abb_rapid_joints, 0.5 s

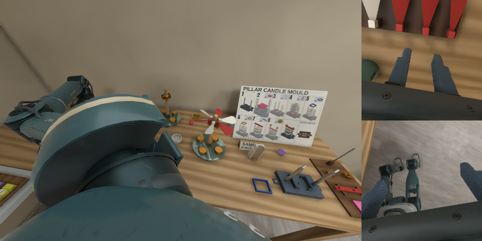R joints -18 141 39 84 -43 102 -154, 411 -301 1296, 0 0 -100, 0 -100 0, 110. L joints 105 133 -98 58 -100 89 -28, -77 757 917, 0 -2 -100, -71 70 -2, 32. Torso joints 419. Base. Head 61 41. Camera 70 74 1356, 37 66 -65, 87 -49 0
T_ROB_R: MoveAbsJ [-18.4,141.0,39.4,83.7,-42.6,102.4,-154.4], vmax, fine, tool0;
T_ROB_R: g_MoveTo 110.0;
T_ROB_L: MoveAbsJ [104.7,133.3,-97.6,58.5,-99.9,88.7,-28.5], vmax, fine, tool0;
T_ROB_L: g_MoveTo 31.7;
Set_torso [419.4];
Set_base [0.0,0.0,0.0];
Set_head [60.8,40.7];

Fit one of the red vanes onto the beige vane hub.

T_ROB_R: MoveAbsJ [-18.4,140.9,39.4,83.9,-42.7,102.3,-154.4], vmax, fine, tool0;
T_ROB_L: MoveAbsJ [109.4,132.6,-101.4,43.7,-100.9,83.3,-33.7], vmax, fine, tool0;
